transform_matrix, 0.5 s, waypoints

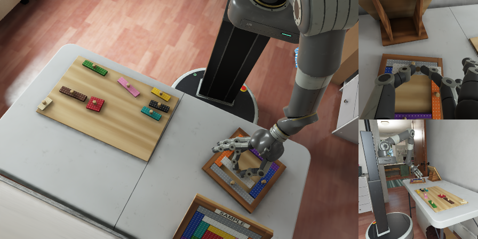R 556 92 99, 53 -34 -77, -46 -88 7, 10, tips 0 -18 176, 30 111 168, 0 15 178, -30 111 168. Camera 880 -147 1015, -43 -2 -90, -26 96 10
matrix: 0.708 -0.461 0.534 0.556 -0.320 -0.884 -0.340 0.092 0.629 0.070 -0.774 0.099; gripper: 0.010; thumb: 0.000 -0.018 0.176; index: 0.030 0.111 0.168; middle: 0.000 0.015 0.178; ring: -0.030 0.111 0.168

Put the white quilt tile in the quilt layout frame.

matrix: 0.708 -0.458 0.537 0.561 -0.319 -0.886 -0.335 0.104 0.629 0.066 -0.774 0.077; gripper: 0.000; thumb: 0.000 -0.016 0.175; index: 0.030 0.111 0.167; middle: 0.000 0.012 0.177; ring: -0.030 0.111 0.167
